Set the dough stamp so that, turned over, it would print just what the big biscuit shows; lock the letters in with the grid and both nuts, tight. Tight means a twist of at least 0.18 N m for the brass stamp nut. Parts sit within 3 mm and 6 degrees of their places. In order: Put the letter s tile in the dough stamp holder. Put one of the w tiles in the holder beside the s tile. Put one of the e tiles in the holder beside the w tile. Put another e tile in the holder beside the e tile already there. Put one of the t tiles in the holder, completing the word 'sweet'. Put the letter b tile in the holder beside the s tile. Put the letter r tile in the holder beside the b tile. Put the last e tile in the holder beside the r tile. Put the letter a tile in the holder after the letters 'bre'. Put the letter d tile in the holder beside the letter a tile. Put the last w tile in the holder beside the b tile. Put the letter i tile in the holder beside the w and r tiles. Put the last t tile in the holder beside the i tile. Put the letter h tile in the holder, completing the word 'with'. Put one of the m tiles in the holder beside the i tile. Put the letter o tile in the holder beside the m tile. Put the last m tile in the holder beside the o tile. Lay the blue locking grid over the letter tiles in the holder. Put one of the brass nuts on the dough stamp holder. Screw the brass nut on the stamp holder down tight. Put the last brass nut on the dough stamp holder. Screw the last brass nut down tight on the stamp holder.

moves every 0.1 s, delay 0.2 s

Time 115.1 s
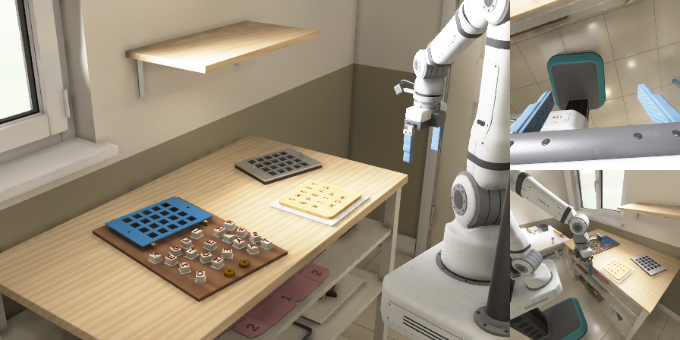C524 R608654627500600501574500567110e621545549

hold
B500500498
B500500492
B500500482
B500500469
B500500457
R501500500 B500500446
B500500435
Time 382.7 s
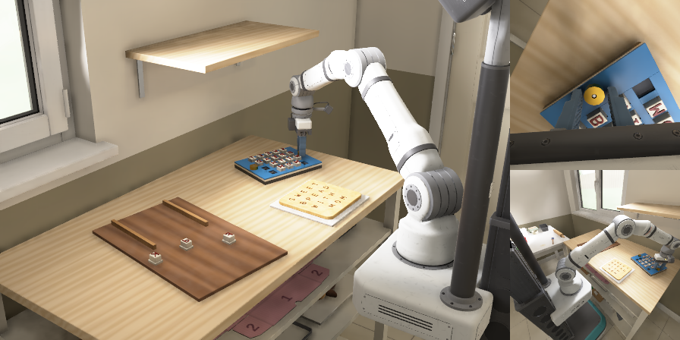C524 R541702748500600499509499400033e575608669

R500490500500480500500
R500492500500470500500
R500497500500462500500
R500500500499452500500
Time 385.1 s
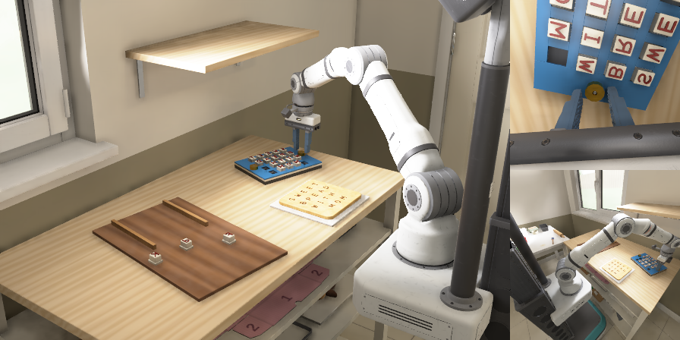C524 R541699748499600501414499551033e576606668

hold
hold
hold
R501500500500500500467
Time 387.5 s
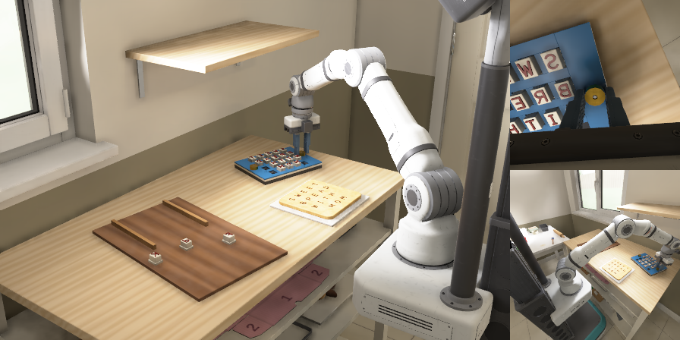C524 R541701748500600500598500522026e575608669

R500500499500560499500
R500500499499560499500
R500500499499560499500
R500500499500558499500
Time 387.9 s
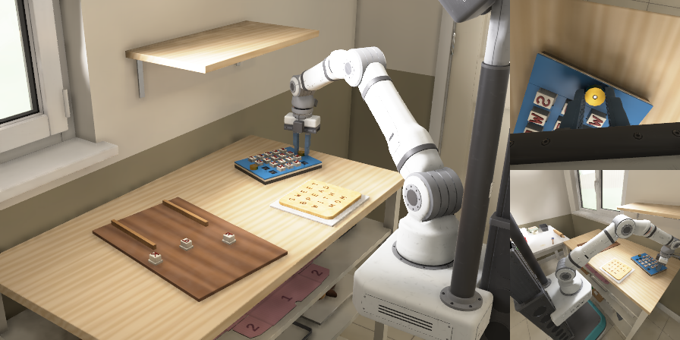C524 R541701748500600500581500442026e575608669

R500500499500550499500
R500500499500540500500
R500500499500527500500
R500500499500516500500
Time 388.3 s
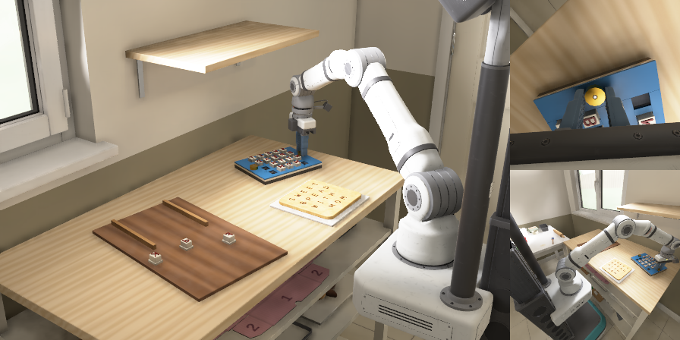C524 R541701748500600499524499403026e575608669

R500500499500507500500
hold
hold
R500500499500500500510
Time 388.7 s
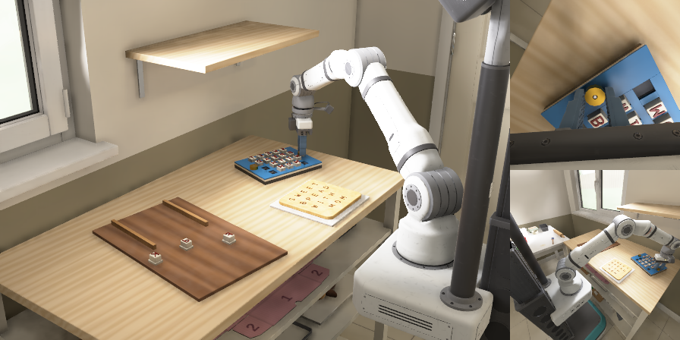C524 R541701748500600499509499400026e576608669

R500500499500500500507
hold
hold
R500499500500498500500
R500495500500490500500
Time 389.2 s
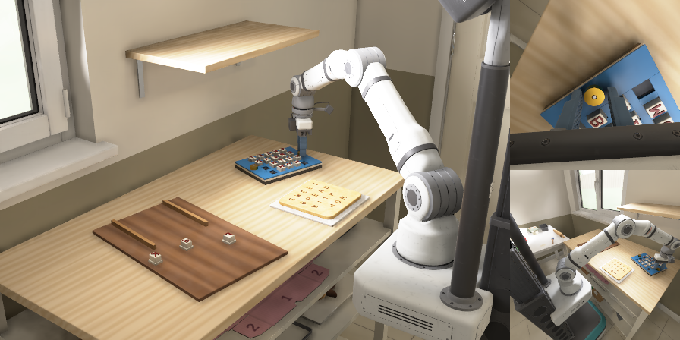C524 R541702748500600499509499400033e575608669

R500491500500480500500
R500492500500469500500
R500496501499461500500
R500499501499452500500
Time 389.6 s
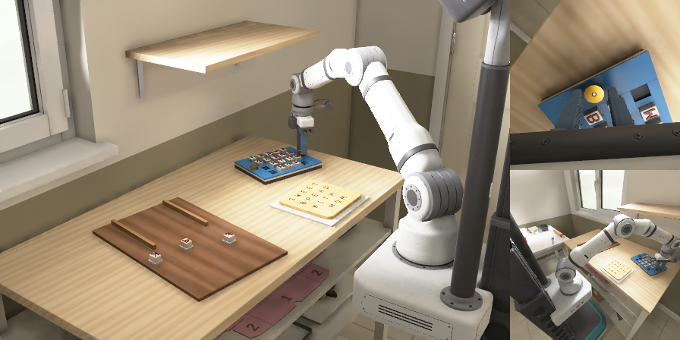C524 R541699748500600499533499406033e576607669

R500500500500446501500
R500500499500442501500
R500500500500440500500
R500500501500440500500
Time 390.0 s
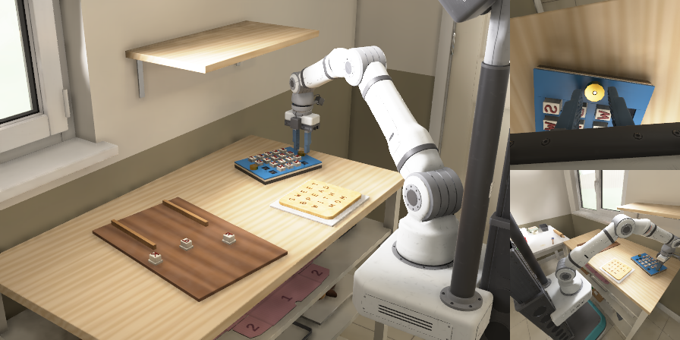C524 R541699748500600500588500452033e576607669

R500500500499440500500
R501499500499441500500
R500500500500441500500
R500500500500440500500
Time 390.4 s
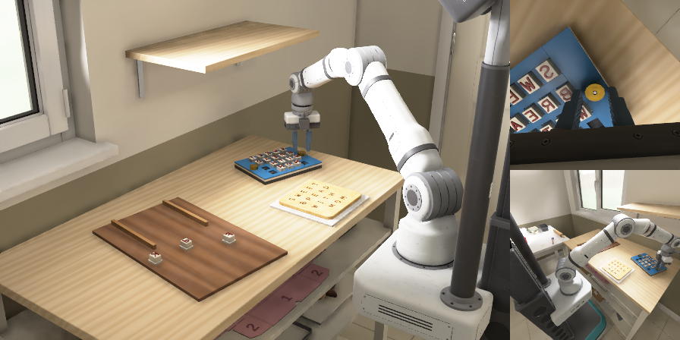C524 R541699748501600500594499533033e575607669

R500500500500440500500
R500500500499440500500
R500499500499441500500
R500499500499441501500
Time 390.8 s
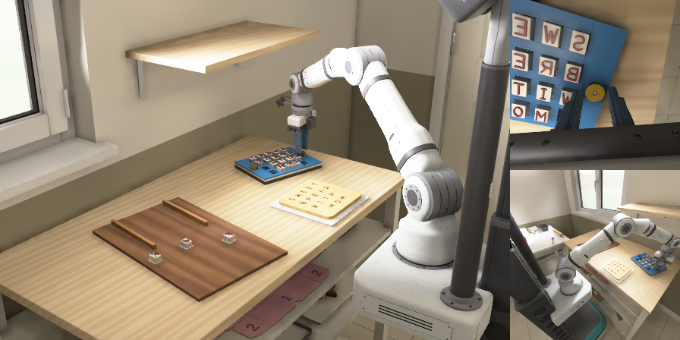C524 R541699748501600501538499592033e575607668

R500500500500440501500
R501500500500440501500
R500500500500442500500
R500499500500451500500
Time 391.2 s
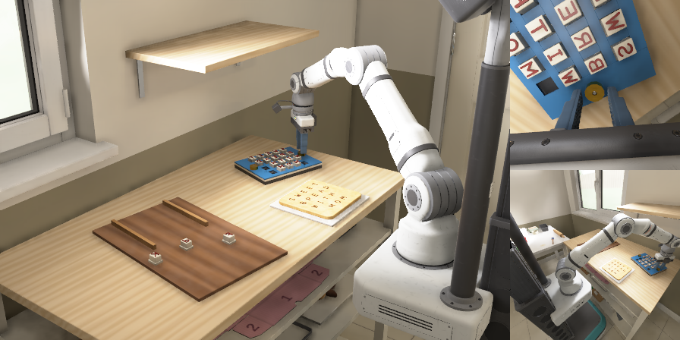C524 R541699748499600501457499590033e576606668

R499500500500461500500
R500504500500471500500
R500508500500478500500
R500507499500488500500
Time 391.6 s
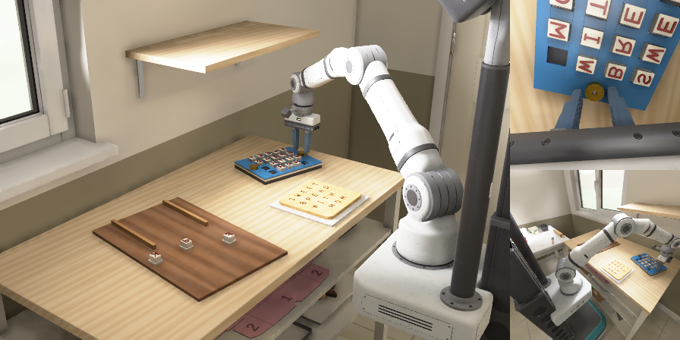C524 R541699748499600501414499551033e576607668

hold
R500500500
hold
R500500500500500500467
hold
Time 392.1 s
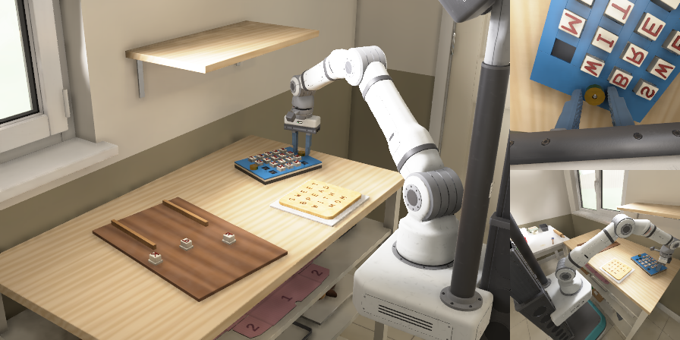C524 R541701748499600501409499542033e575607669

hold
hold
hold
hold
